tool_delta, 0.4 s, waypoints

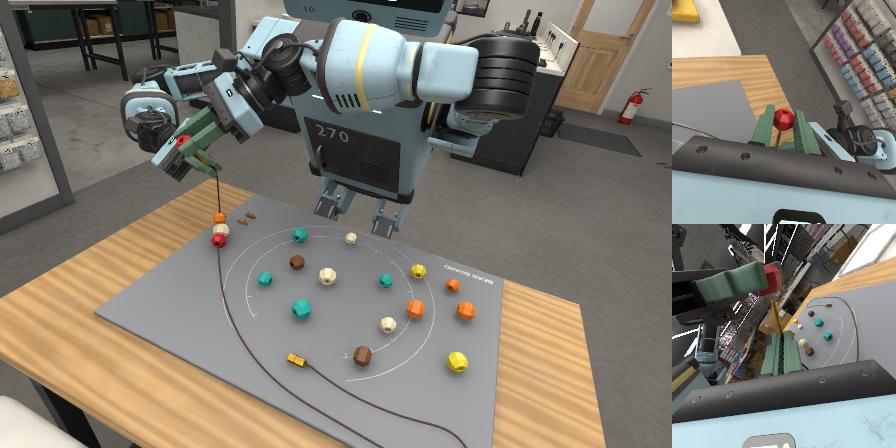R -190 313 604, 75 -1 -66, -51 64 -58, 4. L -217 252 567, -76 59 -27, -49 -25 84, 26. Base. Camera 475, 6 56 83, 99 -11 0

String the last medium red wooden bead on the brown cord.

R500500500500500500496 L494501502500500500474 B500500500
